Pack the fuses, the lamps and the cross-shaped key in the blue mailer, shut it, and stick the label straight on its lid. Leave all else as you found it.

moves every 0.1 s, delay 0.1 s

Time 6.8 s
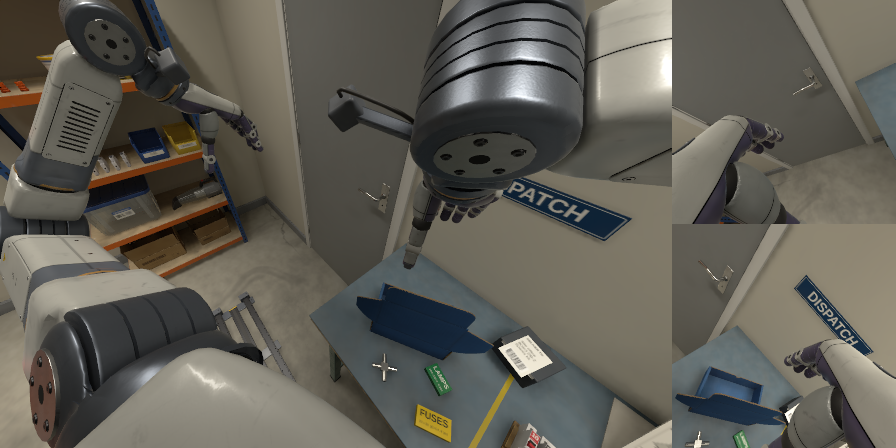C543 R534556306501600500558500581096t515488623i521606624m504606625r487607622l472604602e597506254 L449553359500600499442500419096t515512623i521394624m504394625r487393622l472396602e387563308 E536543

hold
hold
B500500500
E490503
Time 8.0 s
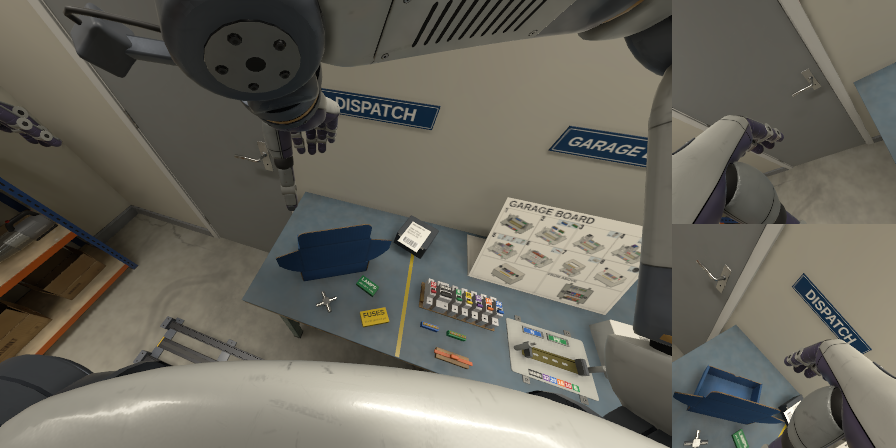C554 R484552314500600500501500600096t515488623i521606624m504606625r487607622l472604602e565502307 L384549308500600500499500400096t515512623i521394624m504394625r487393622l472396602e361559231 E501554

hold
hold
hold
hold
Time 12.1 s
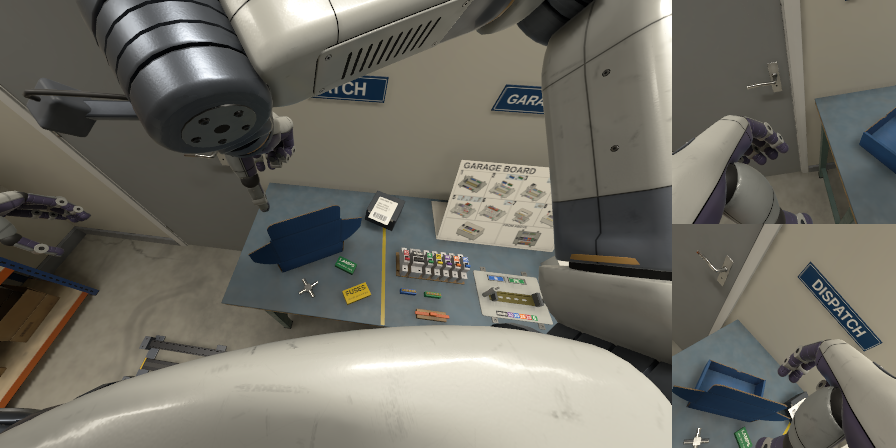C557 R474564311500600500487500599066t515506624i524586625m506587625r490540567l479539560e554507320 L371594308546589500508496400065t515493624i521414626m504413625r488413622l473409608e370585212 E492557

R506540501t500512500i499494500m500496499r500500498l500501498e497516508 L552508527t500490500i500512500m500512500r500512500l500511500
R505541500t500503500i500498500m500498500r500500499l500500499e495516507 L553510527t500491500i500505500m500505500r500505500l500509500
R505540500t500499500i500501500 L553511526t500498500i500504500m500504500r500504500l500504500
R504541500t500496500l500500501 L553514526t500497500l500503500
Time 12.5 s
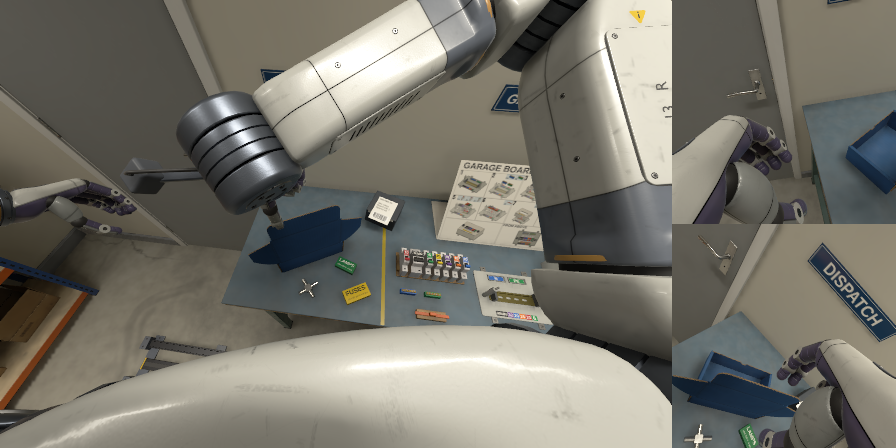C557 R476582311500600500487500599055t515513624i523582625m506584625r490540565l479539559e552515324 L393598320546589500508496400038t515480625i521427626m504427625r488426622l472424609e366579218 E492557

R504540500 L552515526t500497499i500505499
R504540500 L550517526t500498500i500501500
R504540500 L551518526
R503540500e492521506 L551519526501501500500
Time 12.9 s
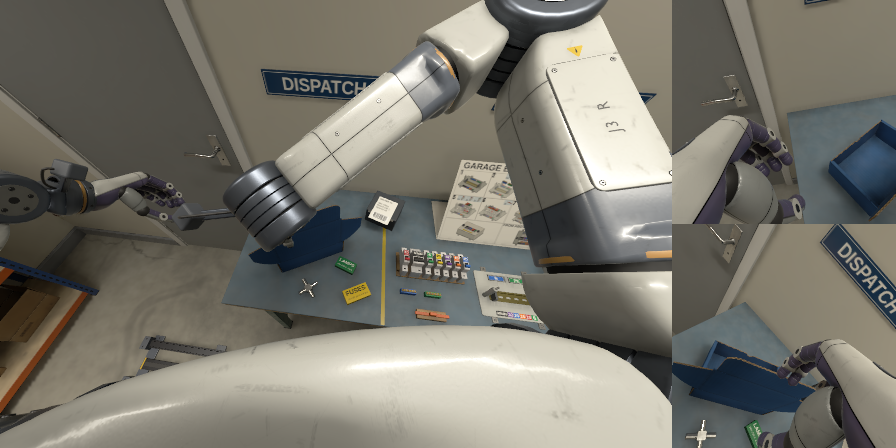C557 R478596311500600500487500599060t515509625i524584625m506584625r490540566l478539559e550522326 L411603328546589500508496400033t515477624i521430625m504428625r488428622l472426609e364575227 E492557

R503540500e490521504 L552519525502505500500
R503540499e490523504 L552521525502509501500
R502541499e492526505 L551522525502513502500
R502541499e490529503 L551524525503517504500
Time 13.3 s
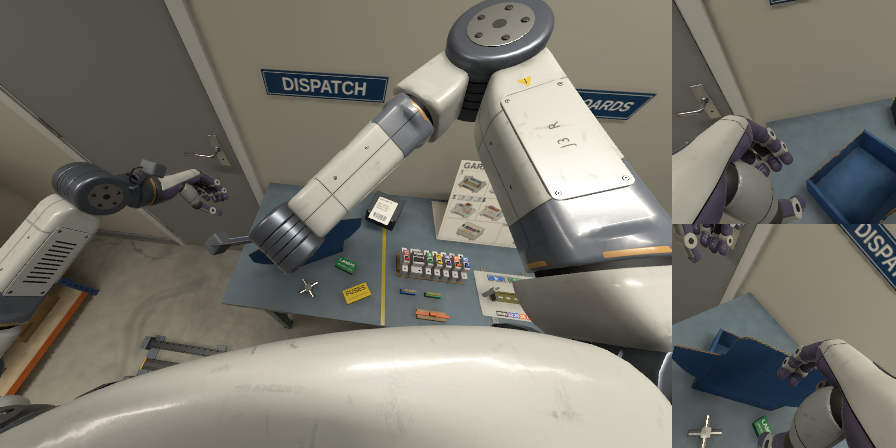C557 R479614311500600500486500599060t515509625i524584625m506584625r490540566l478539559e545534329 L434612340545589498499498400034t515478625i521429626m504429625r488428622l472426609e376594249 E492557

R502540499e496537504 L549524524503520504500
R501540499e502549504 L549526523503522504500
R500540499e506554502 L548526523504523504500
R500540498e505550499 L548527523504524504500
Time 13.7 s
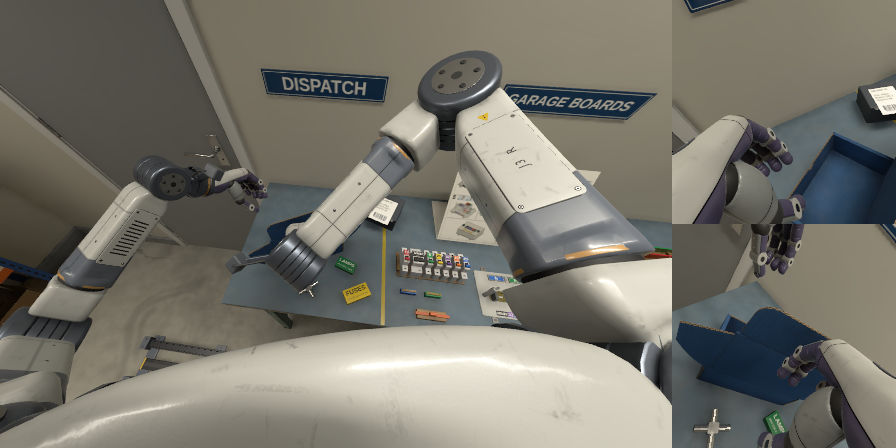C557 R480628311500600500486500599060t515509625i524584625m506584625r490540566l478539560e545546330 L451620348540591490476500403034t515478625i521429626m504429625r488428622l472426609e385600261 E492557

R500540498500502500500e507551496 L546527522504525504500
R499541497500504500500e506556491 L544527521504526505500
R499541498500506500500e503550489 L541527520505525505500
R498540498501508500500 L539527520504525504500
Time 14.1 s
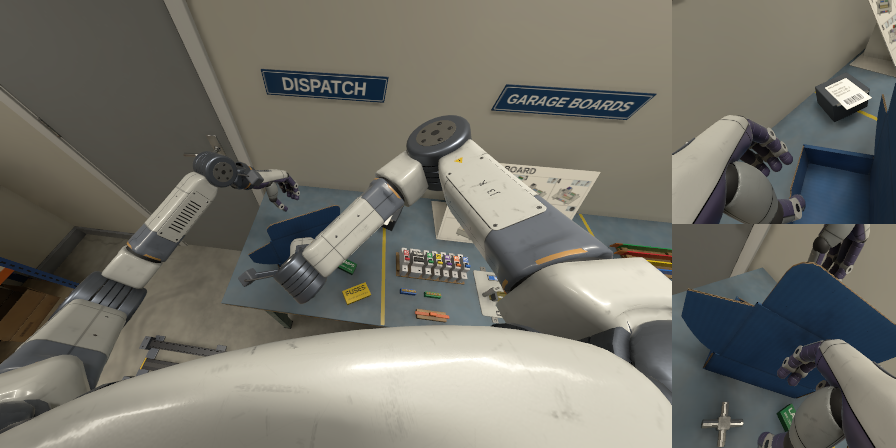C557 R479647310501600500490501599060t515509625i524584625m506584625r490540566l478539560e547572327 L471633357528594482441502420034t515478625i521429626m504429625r488428622l472426609e403603280 E492557

R497540497501512500500 L538528519504525504500
R497539497500514500500 L536527518504524504500
R497537498500514501500 L535528517504523505500
R498534499500513501500e495534482 L532528516504521504500
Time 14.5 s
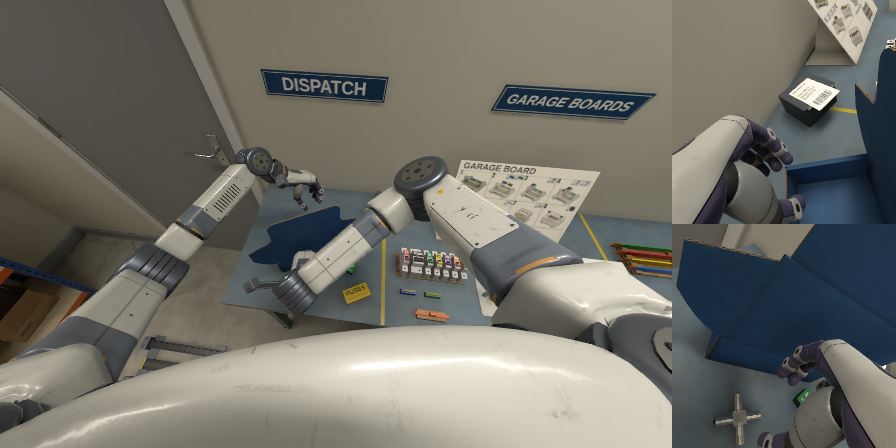C557 R478662309501600500506500600060t515509625i524584625m506584625r490540566l478539560e543585321 L485644365516596479417502444034t515478625i521429626m504429625r488428622l472426609e421601293 E492557

R499531499500512500500e498533482 L529529515503518503500
R500526499500509500500 L524529513503512502500
L516528508502506502500
R499504500 L506523504
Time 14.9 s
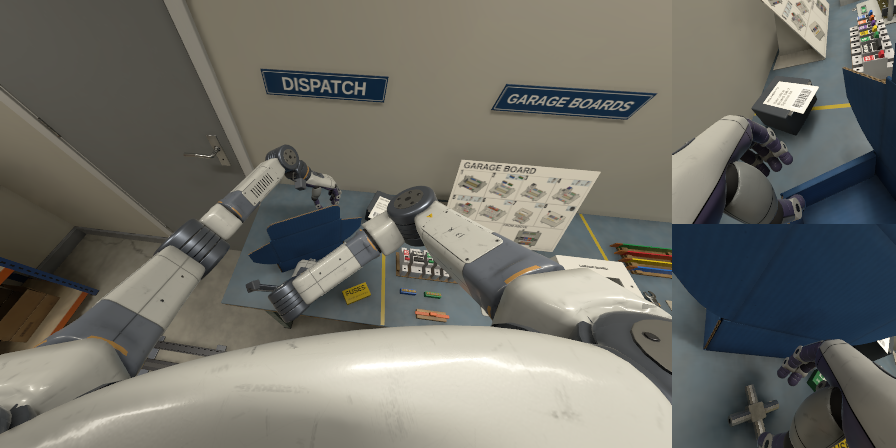C557 R478673309500600500520500598060t515509625i524584625m506584625r490540566l478539560e542595316 L496655370508598480407500463034t515478625i521429626m504429625r488428622l472426609e437597300 E492557

R499500499500500500500
L499504501
L500500500
hold
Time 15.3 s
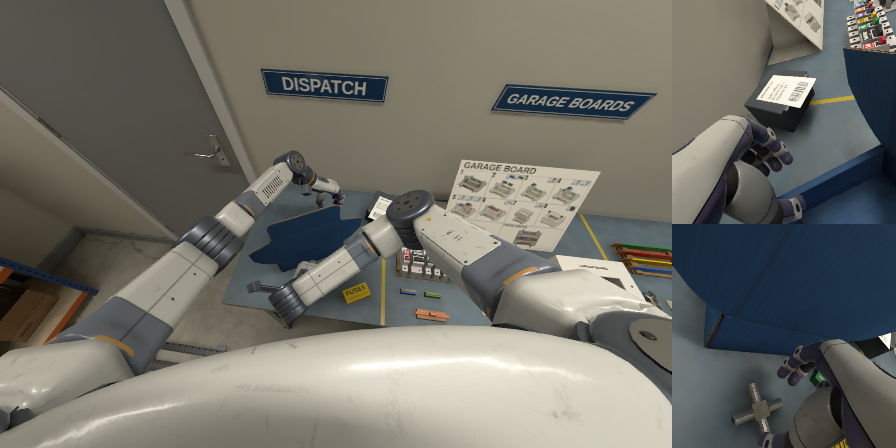C557 R478674309500600500521500598060t515509625i524584625m506584625r490540566l478539560e543595316 L497659371507598481407500464034t515478625i521429626m504429625r488428622l472426609e440597301 E492557

R500501501t500505500i500495500m500495500 L500501500t500495500i500506500m500505500r500505500l500504500
R500511501 L499513500
R499523500500501500500t500505500i500495500m500495500 L499526501t500495500i500507500m500505500r500505500l500504500e515495504
R500527499t500504500i500495500m500495500e502521484 L500531501t500495500i500507500m500505500r500505500l500505500e521490506
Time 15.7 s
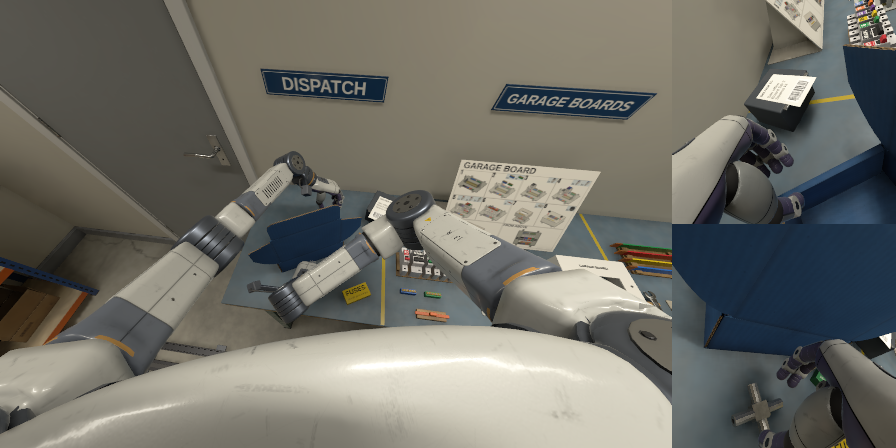C557 R478675309500600500520500598053t515513625i524581625m506580625r490540566l478539560e542596315 L496661371507598481407500464027t515474625i521433626m504432625r488432622l472429609e441597301 E492557

R500525499500501500500t500504500i500495500m500495500e503521484 L499526502t500495500i500507500m500505500r500505500l500505500e525488509
R501517500t500504500i500495500m500495500 L499519501t500496500i500507500m500505500r500505500l500506500e523489506
R500510500t500504500i500495500m500495500 L500511501t500495500i500507500m500505500r500505500l500506500e518491505
R500504500t500504500i500495500m500495500 L500505500t500495500i500507500m500505500r500505500l500506500
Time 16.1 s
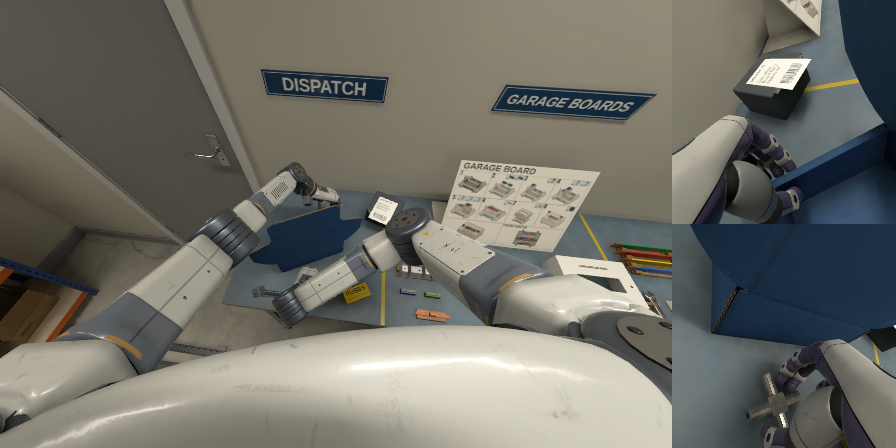C557 R478685308501600500522500598042t515517625i524575625m506575625r490540566l478539560e543603310 L496672371507598480407500464014t515469625i521441626m504438626r488438622l472435610e449593303 E492557

Rt500504500i500495500m500498500 Lt500495500i500503499m500506500r500505500l500506500
Rt500505500i500501500m500501500 Lt499500500i500501499m500506500r500506500l500506500
Rt500502500 L499501500m500506500r500506500l500506500
Rt500506499i500496499m500496499 Lt500494498i500506498m500501499r500508500l500507500
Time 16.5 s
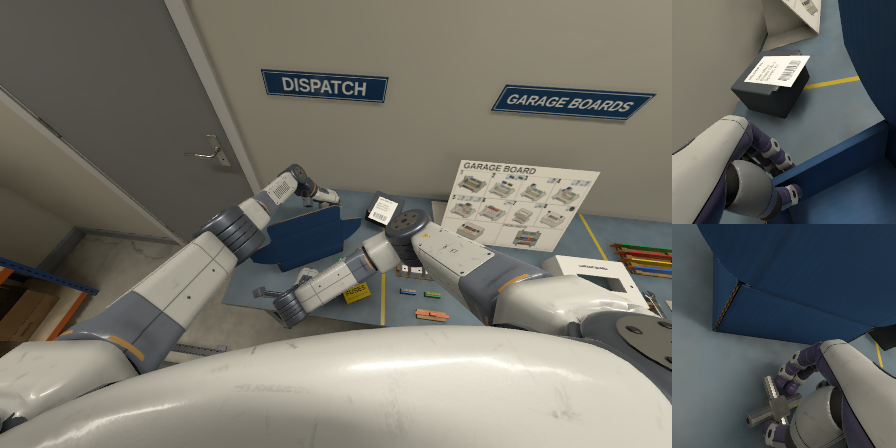C557 R478686309500600500522500598035t515521625i524571626m506571625r490540566l478539560e543603310 L496673371507598481407500464007t515466625i521444626m504444626r488444622l472443610e452592304 E492557

Rt501511497i499492498m500492498r500500497l501500497 Lt501485496i499509498m500501499r500502499
Rt501517496i499490498m500490497 Lt502478493i499511497m500501498r500503499
Rr500500497 Lt502478492i499510496m500503497r501504498
Rt501511498i500495500m500495499r500500497l501500498 Li499511496m500503498r501503499
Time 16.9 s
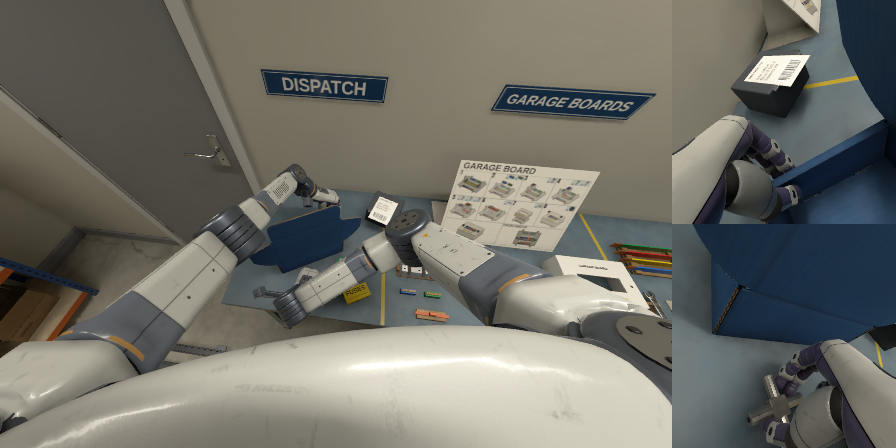C557 R478686309500600500522500598030t515524624i523569625m506569625r490540563l479539557e543603310 L496673371507598481407500464005t515466625i521446626m504445625r487447623l472450610e452592304 E492557

Rl501501498 Lt502481493r501504498
Ri500495499r500500497l500500498
R500500500r500500497l500500498 Li499512495
R500493500
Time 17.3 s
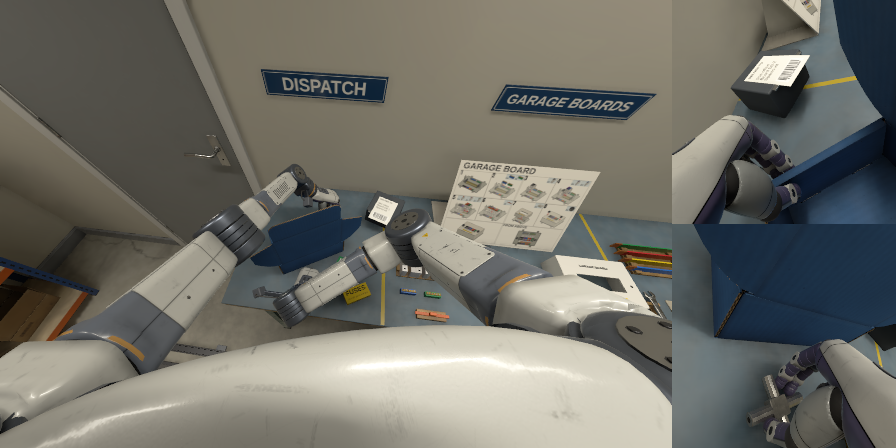C557 R478686309500600500522500598031t515523624i523569625m507569625r490540560l479540555e543603310 L496673371507598481407500464005t515466625i521446626m504446625r487447622l472450610e451592304 E492557

R499484500500498500500r500501498l500501498
R497478497500489500500
R494476494500478500500e511489511
R489476489500471500500t501513497i500494499m499494498r500501499l500501499e512490510
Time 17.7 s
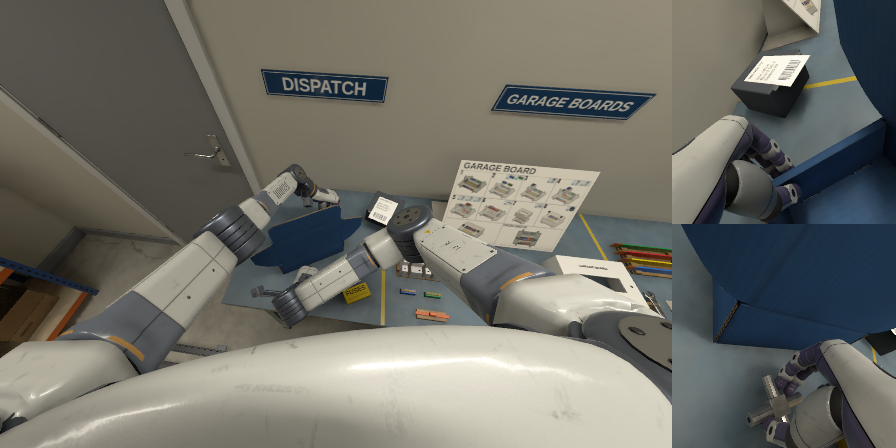C557 R477681308500600500517500599030t515524624i523569625m507569625r490540558l478540553e544601312 L496673371507598481407500464005t515466625i520446626m504446625r487447622l472450610e452592304 E492557

R485477485500470500500t501515497m499493498e511495505
R480479480500470500500t501516496i500493498m499492497r500501499l500501499e507500501
R477481478500471500500r499501499e502499500
R473482474499470500500e494496502 L495500503500499500500
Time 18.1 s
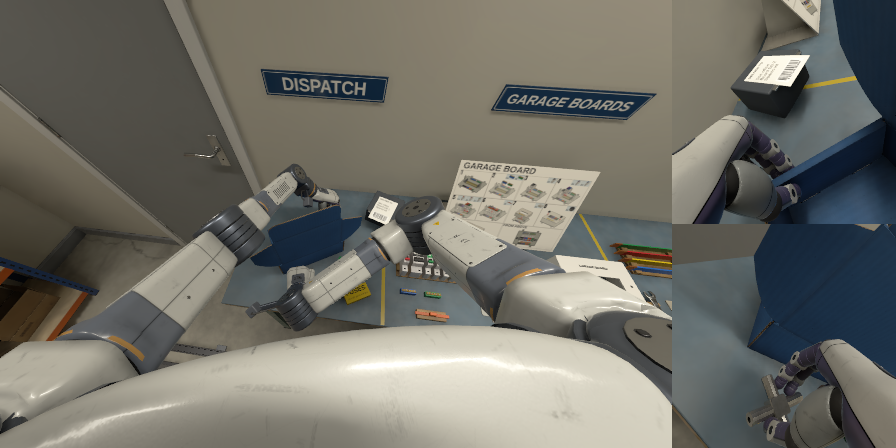C557 R472672303501600500477500597030t515524624i523569625m507569625r490541557l478541552e548598314 L496673371507598481407500464005t515466625i520446626m504446625r487447622l472450610e451592304 E492557

R471482473500470500500r500501499e492497501 L490500506500497500500
R472485473500472500500e489497501 L485501508500492500500
R473485474500473500500e485492503 L483500508500487500500
R474486475499473500500e483486506 L478501507500483500500
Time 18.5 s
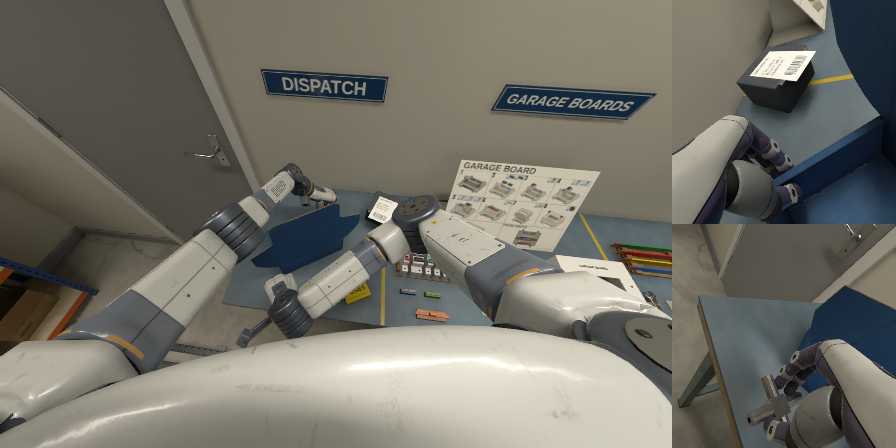C557 R460664291501600501437500578030t515524624i523569625m507569625r490542556l478542551e543596315 L492673373508598481410500457005t516466625i520446626m504446625r487447622l472450610e445594303 E492557

R475487477499473500500e489491503 L476500507500481499500
R482490484499479501500e496498500 L475500506500480499500
R492495492500489501500 L476500505500480500500
L476500504500480500500
